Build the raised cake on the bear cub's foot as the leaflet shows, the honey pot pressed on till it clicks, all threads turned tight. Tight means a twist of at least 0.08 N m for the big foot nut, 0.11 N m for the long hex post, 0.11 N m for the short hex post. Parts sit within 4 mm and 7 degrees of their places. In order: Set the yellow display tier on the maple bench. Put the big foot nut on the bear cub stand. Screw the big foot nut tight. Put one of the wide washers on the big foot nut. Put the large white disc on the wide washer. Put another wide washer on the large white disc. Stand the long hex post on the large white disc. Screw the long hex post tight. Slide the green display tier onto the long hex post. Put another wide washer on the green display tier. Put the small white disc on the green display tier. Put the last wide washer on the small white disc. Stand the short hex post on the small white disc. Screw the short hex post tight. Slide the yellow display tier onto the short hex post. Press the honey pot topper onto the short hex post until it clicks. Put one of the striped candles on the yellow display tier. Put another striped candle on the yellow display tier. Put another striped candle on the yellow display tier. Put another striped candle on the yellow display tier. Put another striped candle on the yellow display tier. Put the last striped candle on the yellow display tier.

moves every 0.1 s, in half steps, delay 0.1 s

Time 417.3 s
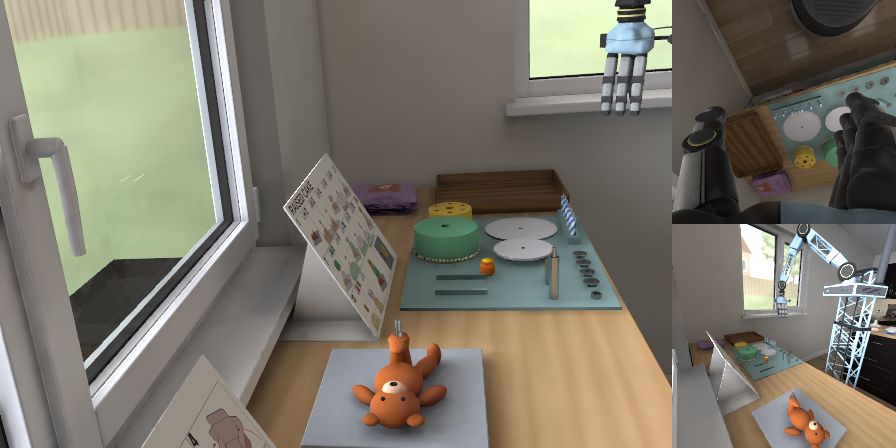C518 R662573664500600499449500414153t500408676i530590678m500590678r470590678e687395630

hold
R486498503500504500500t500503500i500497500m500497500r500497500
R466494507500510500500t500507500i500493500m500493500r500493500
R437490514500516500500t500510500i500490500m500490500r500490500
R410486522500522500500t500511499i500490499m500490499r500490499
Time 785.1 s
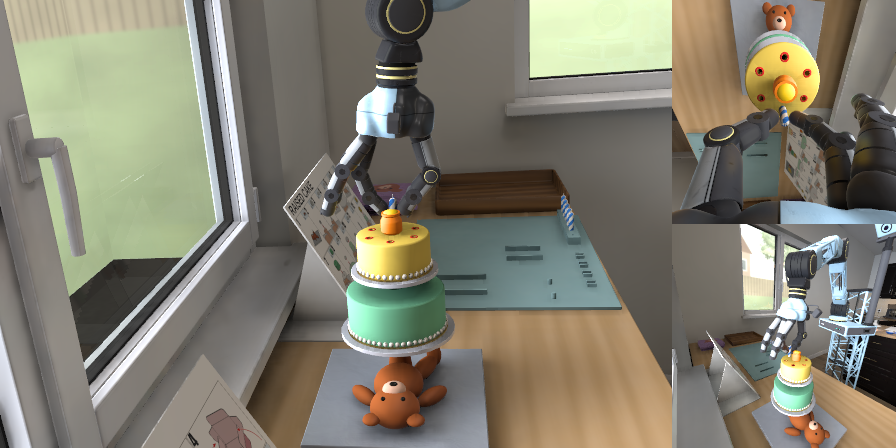C518 R513577511492600501402492517016t500479676i530597675m500519678r470597675e625465528

Ri500517490m500502500r500518490
Rt500499500i500516490r500517490
Ri500514490r500513491
Ri500512491r500511492
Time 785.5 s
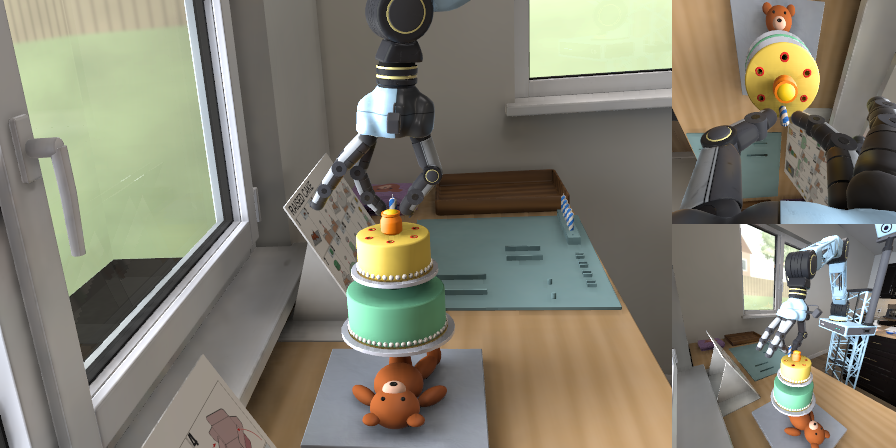C518 R513577511492600501402492517019t500478676i530615665m500520678r470615664e625465528

Rr500508494
Ri500506495r500506495
R501488502
R501470502r500502498
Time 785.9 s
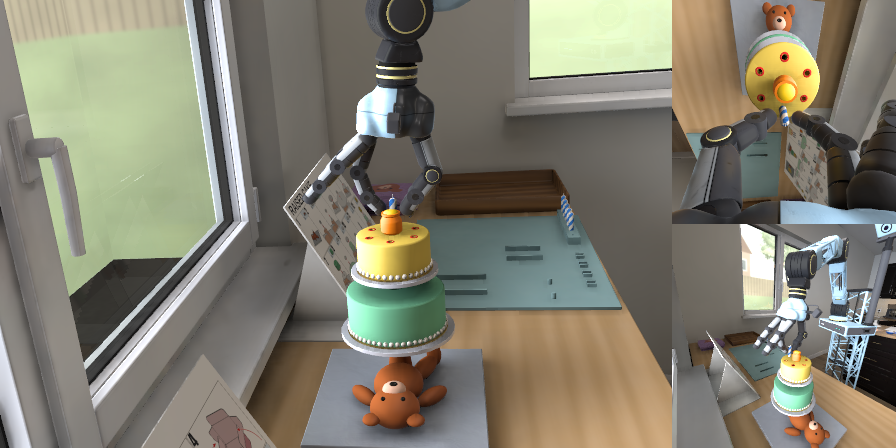C518 R513576511492600501402492517020t500478676i530624658m500520678r470623658e626465528

R501446502
R503426501
R518434519
R544468552
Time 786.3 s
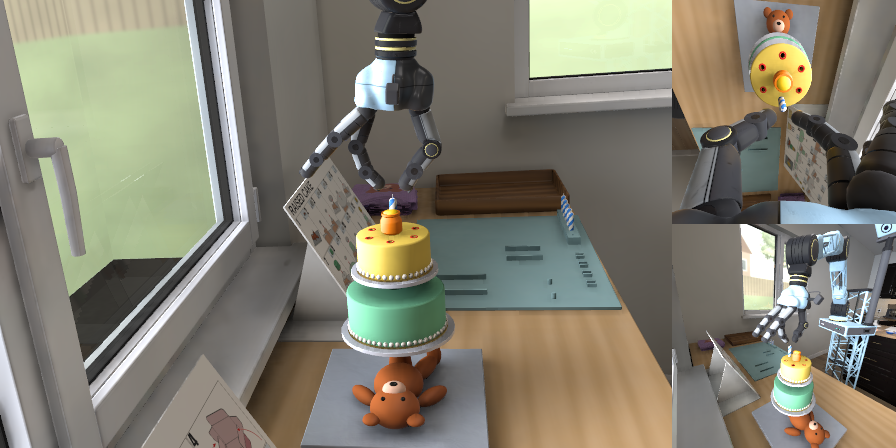C518 R514563513492600501402492517020t500478676i530624657m500520678r470624657e630460529

R563504581
R569524589
R570534587
R569538585
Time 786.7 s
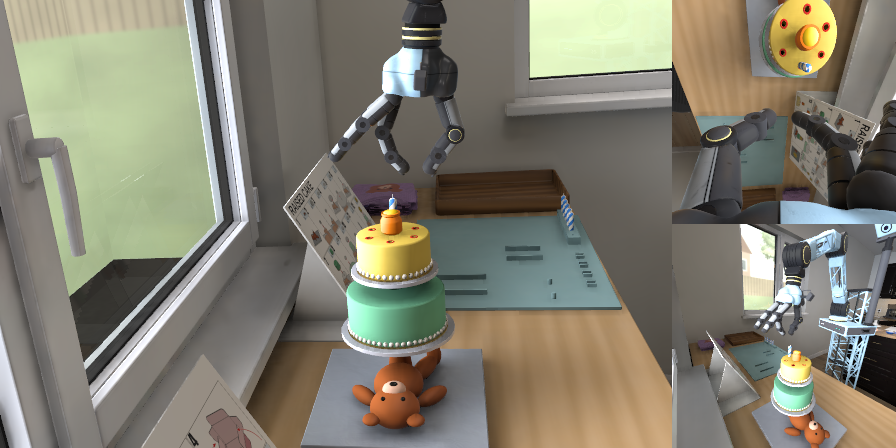C518 R528567530492600501402492517020t500478676i530624657m500520678r470624657e639451537

R570536587
R569534585502500499500
R569536585
R569536585
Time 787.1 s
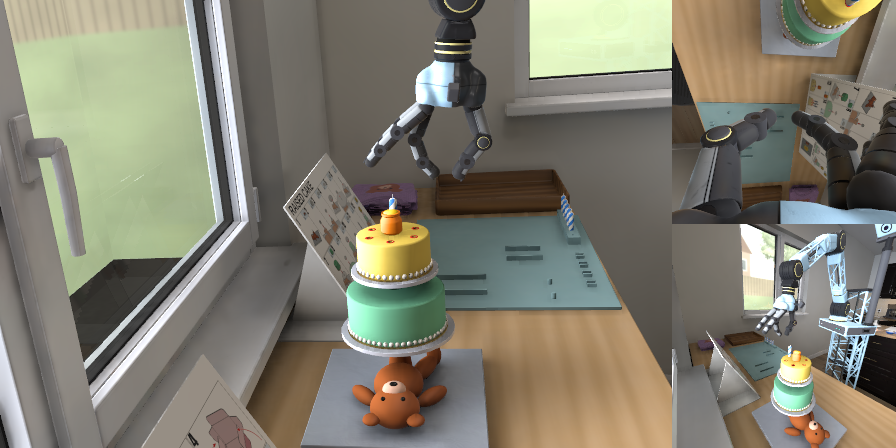C518 R542575547492600501402491516020t500478676i530624657m500520678r470624657e647445544

R570536587
R569536585
R569536585
R569536585
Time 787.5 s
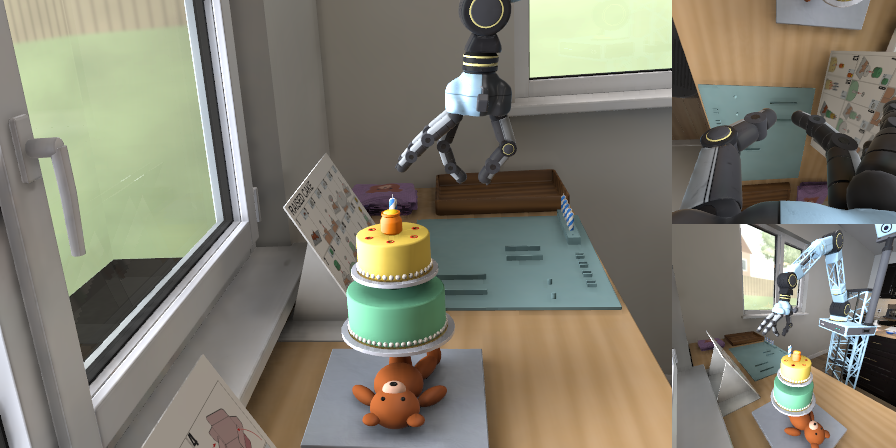C518 R556582565492600501402492516020t500478676i530624657m500520678r470624657e653442551

R570536587
R570536587
R570536587
R569536585
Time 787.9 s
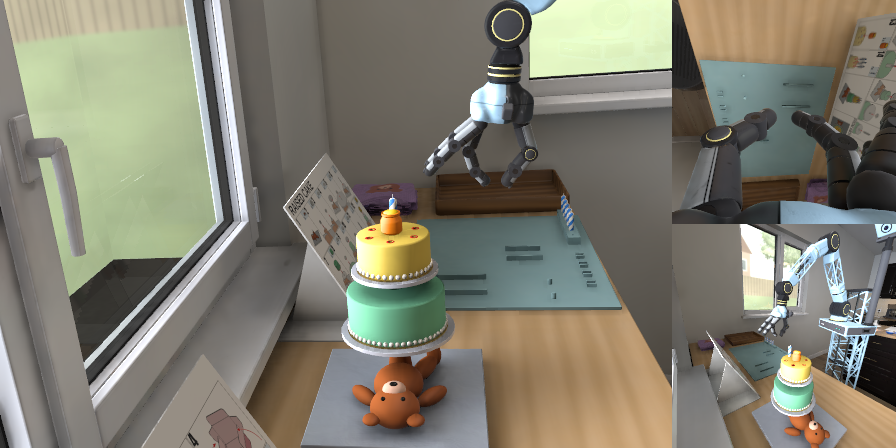C518 R570590583492600501402492516020t500478676i530624657m500520678r470624657e657441560

R569536585
R569536585
R570536587
R570536587
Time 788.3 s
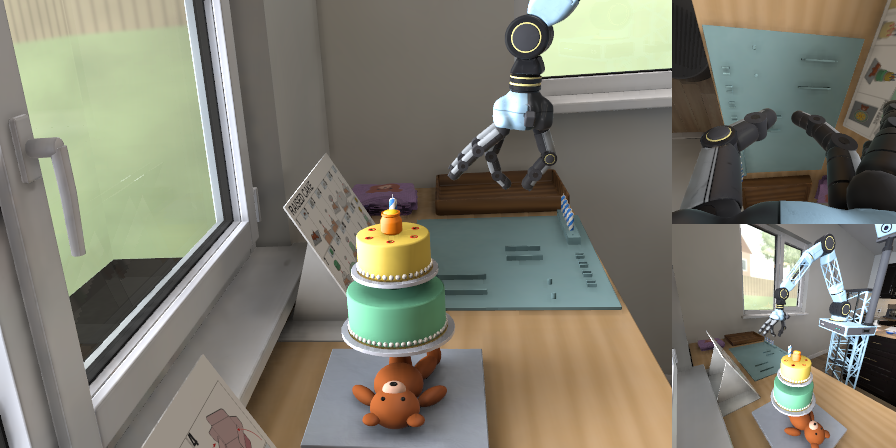C518 R585597601492600501402492516020t500478676i530624657m500520678r470624657e660441569

R571536584
R569536585502502499500
R569536585
R570538587
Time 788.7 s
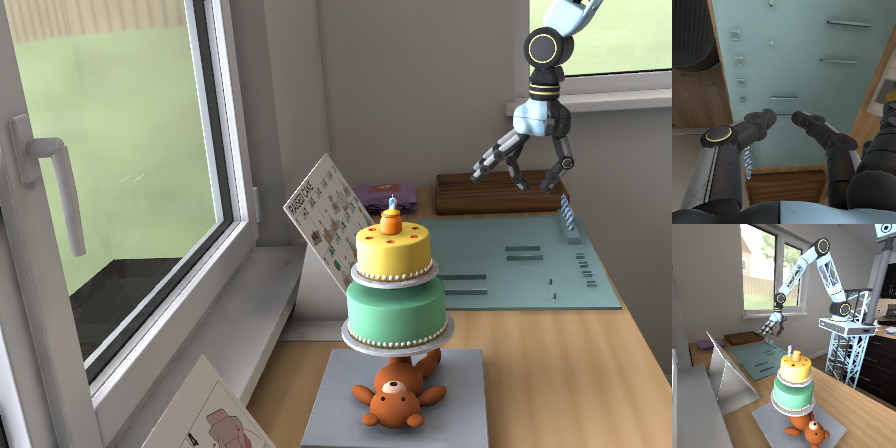C518 R599605618492600501402492517020t500478676i530624657m500520678r470624657e663443580

R570536587
R570536587
R571536584e521520559
R571536584e523522560
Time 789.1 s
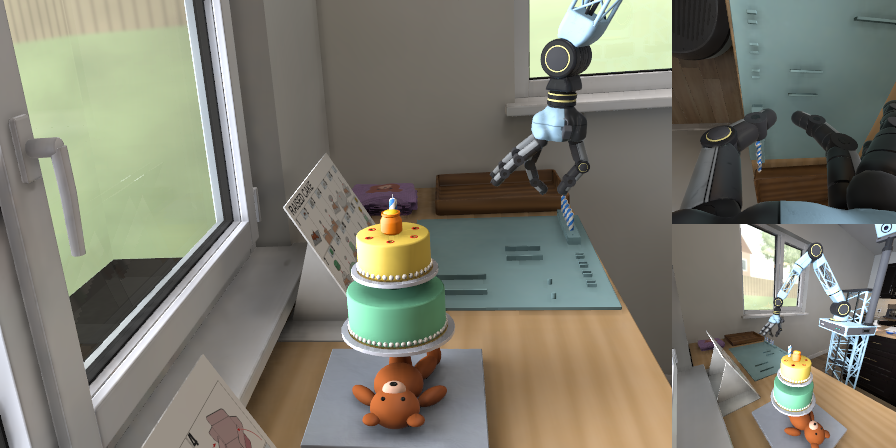C518 R613613636492600501402492517020t500478676i530624657m500520678r470624657e668447593

R569536585e526524563
R567538584e527528565
R556542566e519530559
R535546540e505530547
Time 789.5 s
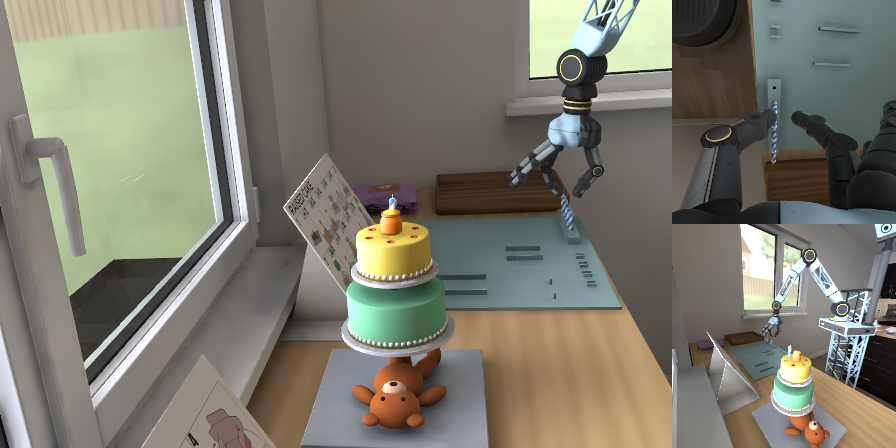C518 R626621652492600501402492517020t500478676i530624657m500520678r470624657e673453607

R515538518e494524530
Re494512511
hold
R500498500
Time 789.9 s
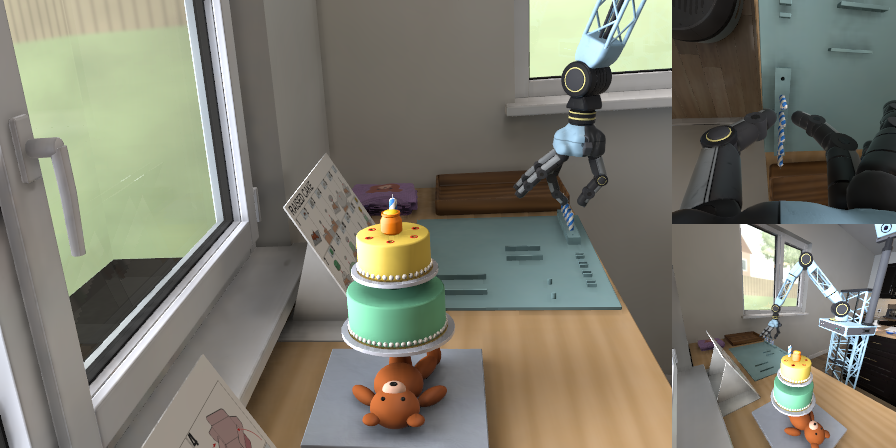C518 R628626655492600501402492517020t500478676i530624657m500520678r470624657e672456611

R500500500
hold
hold
hold
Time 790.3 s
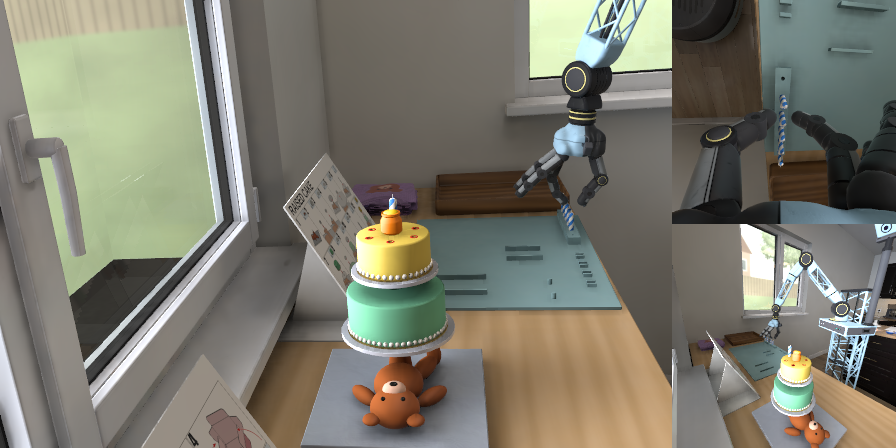C518 R628626655492600502402492517020t500478676i530624657m500520678r470624657e672456611

hold
R497516499
R497534497
R497546497
R499542498
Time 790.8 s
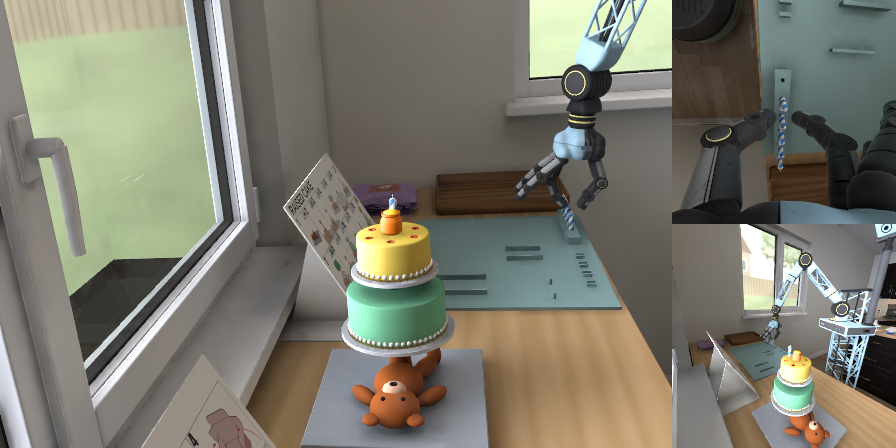C518 R628630654492600501402492517020t500478676i530624657m500520678r470624657e670460613

R500530500501500502500
R500520500
hold
hold
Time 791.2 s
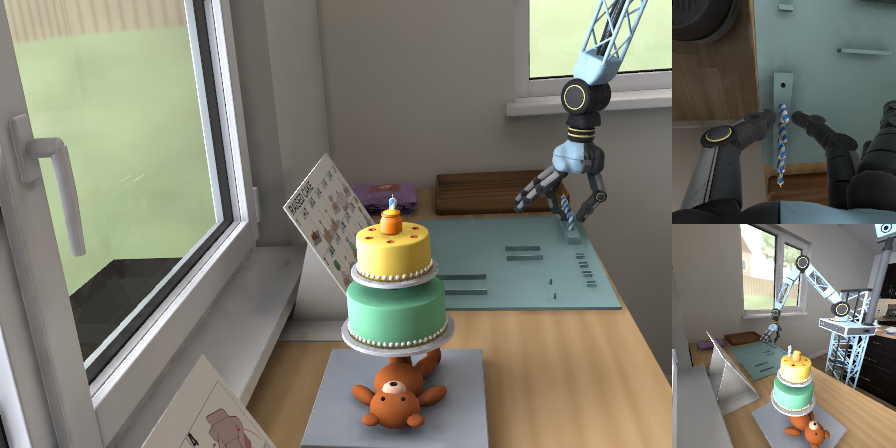C518 R628636654491600501402491517020t500478676i530624657m500520678r470624657e668463616

R502500499
hold
hold
hold
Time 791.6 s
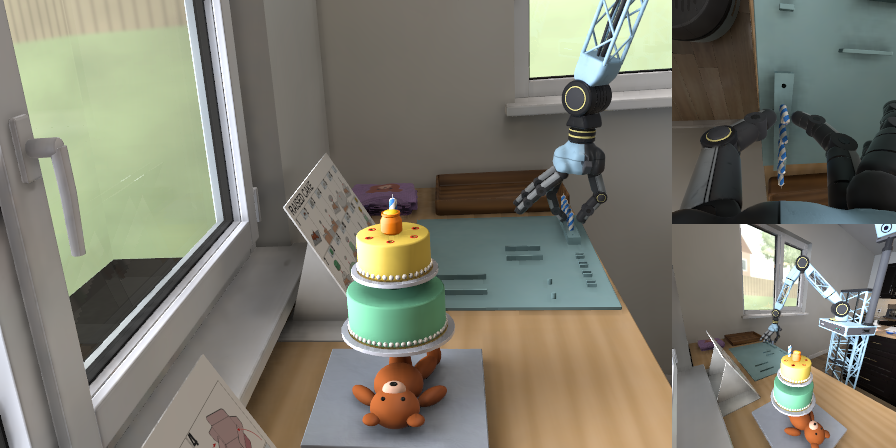C518 R628636654491600502402491517020t500478676i530624657m500520678r470624657e669463616

Rt500503500m500497500
Rt500505500m500495500
hold
Rt500504500m500495500
Rt500504500m500495500
Rt500505500m500499500
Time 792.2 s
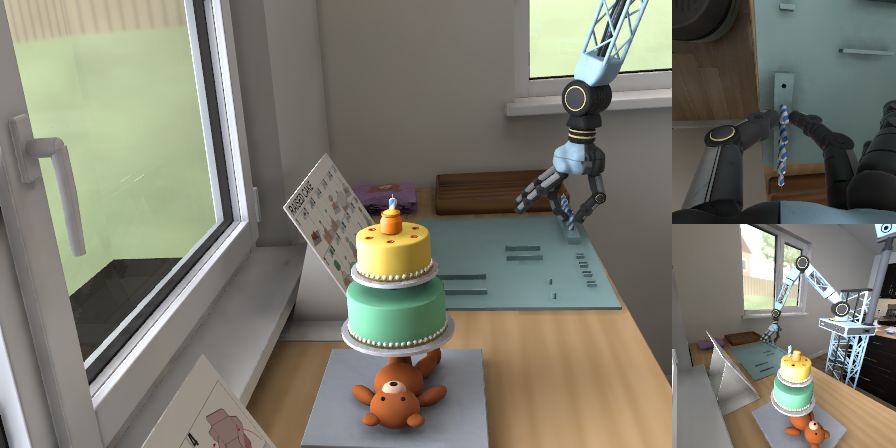C518 R628636654491600502402491517010t500482676i530624657m500516678r470624657e669463616

Rt500502499i500499501m500496498r500500501
Rt500504498i500495504m500492496r500496504
Rt500506497i500493506m500487494r500493506
Ri500492506m500488495r500493506
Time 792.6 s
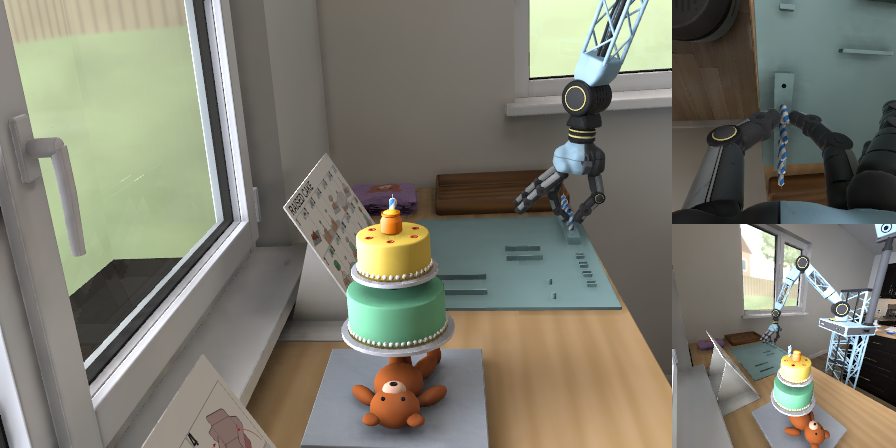C518 R628636654491600502402491517008t500483676i530622659m500515678r470623659e669463616

Ri500492506r500492506
Ri500492506m500489496r500492506
Ri500492505r500492506
Ri500492505r500492505
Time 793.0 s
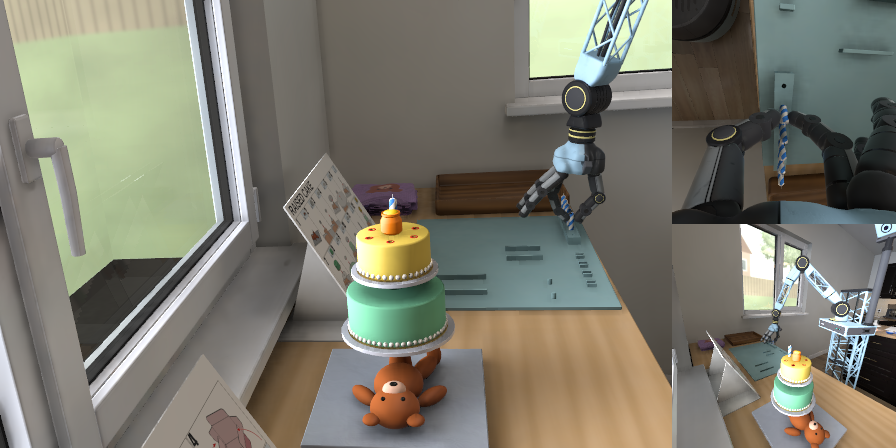C518 R628636654491600502402491517007t500484675i530613666m500514677r470613666e669463616

Ri500492505r500492505
R500494500i500492505r500492505
R500482500i500492504r500492505
R499470498i500491504
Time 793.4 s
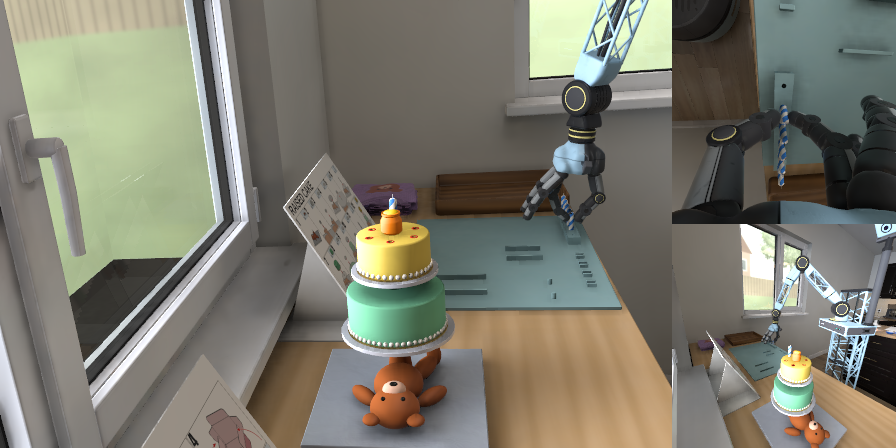C518 R628635654491600502402491517007t500484675i530603672m500514677r470604672e669462616

R499462498
R486454486500496500500
R467448464500490500500
R447446441500486500500
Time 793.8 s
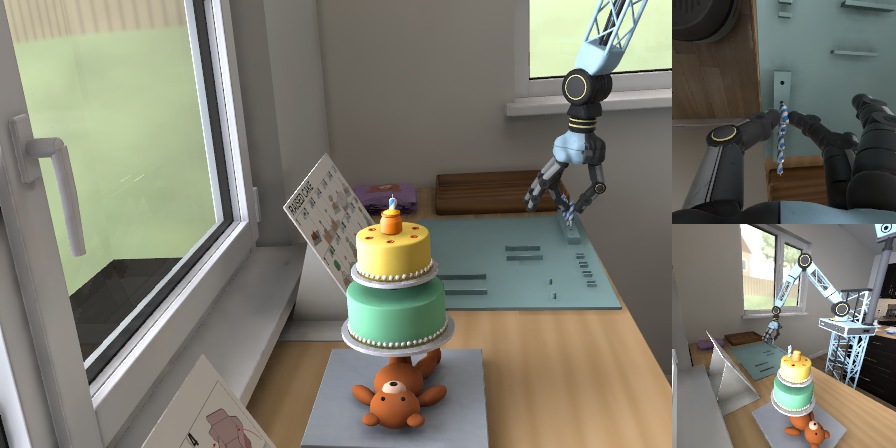C518 R626627652491600502402491515007t500484675i530596675m500514677r470599675e671455609

R437452426499482498500
R433458421499480498500
R430458420500478500500
R430458420498478501500
